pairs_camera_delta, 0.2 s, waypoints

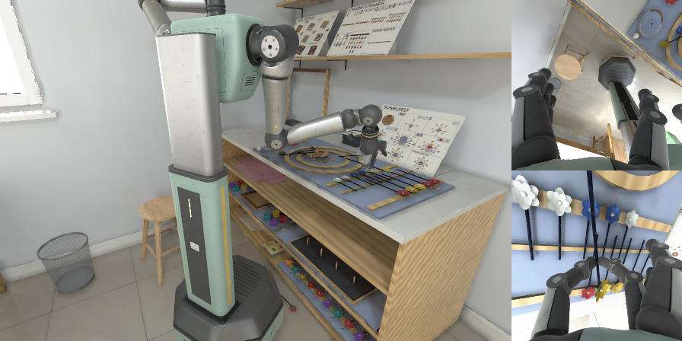R 469 -22 1093, 27 74 62, 66 -61 45, 0, tips 0 -9 145, 23 78 145, 0 9 146, -23 87 141. L -218 -552 1456, 1 92 38, 84 19 -50, 126, tips 0 76 145, 23 -74 147, 0 -74 147, -23 -74 147. Base. Camera 1308, -2 -92 -38

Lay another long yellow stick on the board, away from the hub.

R: position x=+7 y=+26 z=-36 rotation rx=+0.8 ry=+9.2 rz=+2.2 grip=-1 thumb thumb_x=+0 thumb_y=+6 thumb_z=-3 index index_x=+0 index_y=+0 index_z=+0 middle middle_x=+0 middle_y=-10 middle_z=-5 ring ring_x=+0 ring_y=+0 ring_z=+0 | L: position x=+0 y=+0 z=+0 rotation rx=+0.0 ry=+0.0 rz=+0.1 | base forward=+0 left=+0 turn_left=+0.0
